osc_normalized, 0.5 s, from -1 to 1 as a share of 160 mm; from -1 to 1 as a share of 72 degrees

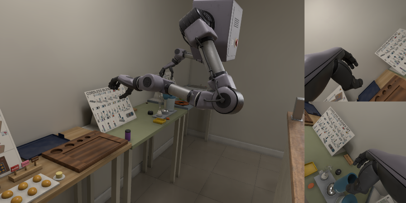R 499 -555 1107, 0 0 -100, 92 38 0, 62, tips 15 8 124, 24 85 126, 5 85 125, -14 86 122, -35 82 111. L 370 281 1145, 67 -2 -74, -72 22 -66, 40, tips 15 -19 124, 23 -74 125, 5 -75 125, -13 -75 122, -34 -75 109. Base. Camera -277 1159 1393, 45 -86 -26, -88 -48 6

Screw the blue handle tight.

[-0.005, -0.056, -0.022, 0.000, 0.000, -0.008, -0.29, 0.000, 0.000, 0.000, 0.000, 0.000, 0.000, 0.000, 0.000, 0.000, 0.000, 0.000, 0.000, 0.000, 0.000, 0.000, 0.000, 0.000, 0.000, 0.000, 0.000, 0.000, 0.16, 0.000, 0.000, 0.000, 0.000, 0.000, 0.000, 0.000, 0.000, 0.000, 0.000, 0.000, 0.000, 0.000, 0.000, 0.000, -0.001, 0.002, 0.000]
